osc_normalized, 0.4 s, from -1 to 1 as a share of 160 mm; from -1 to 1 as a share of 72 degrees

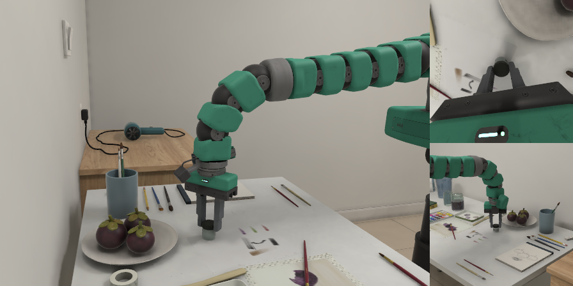R 786 52 38, 0 0 -100, 66 -75 0, 32. Camera 994 745 385, -29 -93 -22, -96 29 3

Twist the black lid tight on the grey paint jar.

[0.014, -0.008, 0.043, 0.003, 0.007, 0.007, 0.60]
